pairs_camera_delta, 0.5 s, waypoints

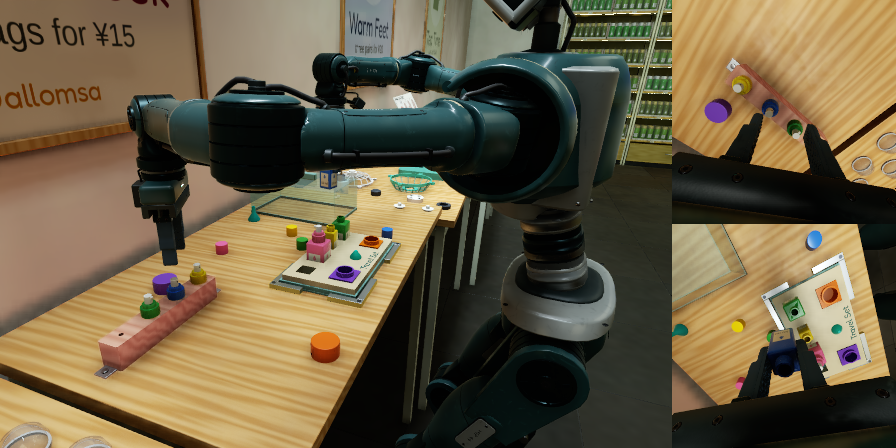R -15 -132 986, -2 93 36, 82 22 -53, 30. L -260 41 697, -1 94 35, 13 35 -93, 50. Base. Camera 1283, 1 -93 -36

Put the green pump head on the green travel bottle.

R: position x=-27 y=+45 z=-106 rotation rx=+0.0 ry=-5.8 rz=-1.7 grip=-6 | L: position x=-35 y=+41 z=-26 rotation rx=-0.3 ry=-20.7 rz=-7.3
